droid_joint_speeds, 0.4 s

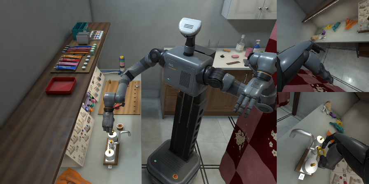R joints 23 44 -31 107 48 -63 5, 587 -170 158, -1 0 -100, 80 60 -1, 14, tips 17 25 108, 26 66 109, 6 45 63, -14 43 57. L joints -24 67 89 136 107 -114 23, 266 441 545, 0 0 -100, -100 0 0, 96, tips 17 13 122, 29 -106 123, 6 -107 125, -18 -107 121. Torso joints 776. Base. Camera 1124 593 1158, -58 -56 -60, -69 72 0

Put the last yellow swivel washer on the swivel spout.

[0.21, -0.25, -0.14, -0.39, -0.19, 0.10, 0.13, 1.00, 0.000, 0.000, 0.000, 0.000, 0.000, 0.000, 0.000, 0.000, 0.000, 0.000, 0.000, 0.000, 0.00, 0.00, 0.00, 0.00, 0.00, 0.00, 0.01, 0.00, 0.000, 0.000, 0.000, 0.000, 0.000, 0.000, 0.000, 0.000, 0.000, 0.000, 0.000, 0.000, 0.000, 0.000, 0.000, 0.000]
